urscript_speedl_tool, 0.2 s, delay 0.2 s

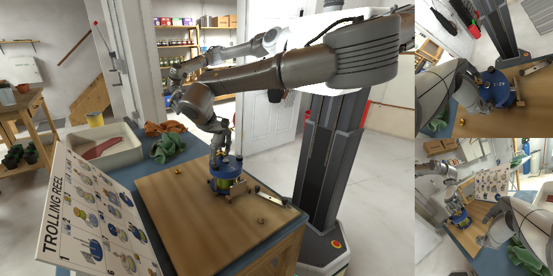R -100 285 910, 68 57 -45, -55 0 -83, 21, tips 14 25 134, 17 77 135, 7 47 80, -11 44 71. L 30 349 580, -4 100 -5, -55 -7 -83, 42, tips 12 -12 134, 16 -93 135, 7 -47 80, -11 -44 71. Base. Camera 498, -2 43 90, 100 4 0

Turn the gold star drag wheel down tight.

speedl(in_tool([0.000, 0.000, 0.000, 0.00, 0.00, 0.00]), a=5) # right
rq_move(204) # right
set_thumb([0.000, 0.000, 0.000]) # right
set_index([0.000, 0.000, 0.000]) # right
set_middle([0.000, 0.000, 0.000]) # right
set_ring([0.000, 0.000, 0.000]) # right
speedl(in_tool([-0.086, 0.011, 0.001, -0.01, 0.02, -0.02]), a=5) # left
rq_move(158) # left
set_thumb([0.000, 0.000, 0.000]) # left
set_index([-0.002, 0.005, 0.000]) # left
set_middle([0.000, 0.000, 0.000]) # left
set_ring([0.000, 0.000, 0.000]) # left
set_base([0.000, 0.000, 0.00])
